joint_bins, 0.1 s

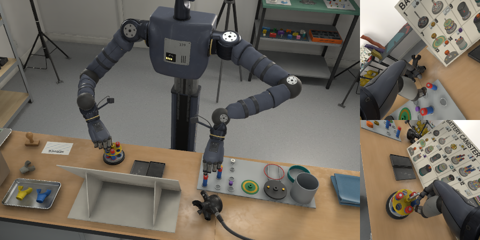R joints 24 40 -25 105 61 -73 -20, 514 -206 87, -1 0 -100, 64 77 -1, 5, tips 15 33 125, 16 61 126, 6 45 64, -10 43 57, -22 42 51. L joints 73 61 -92 115 40 -60 68, 531 249 116, 0 0 -100, -100 0 0, 15, tips 15 -26 124, 16 -68 125, 6 -43 74, -10 -41 66, -22 -39 60. Torso joints 829. Base. Camera 1375 335 1112, -73 -18 -66, -26 96 3

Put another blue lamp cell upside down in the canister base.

128 128 128 128 128 128 128 14 128 126 128 128 130 128 128 128 128 128 128 128 128 128 128 128 128 128 128 128 128 128 40 128 128 128 128 128 128 128 128 128 128 128 128 128 128 128 128 128 128 128
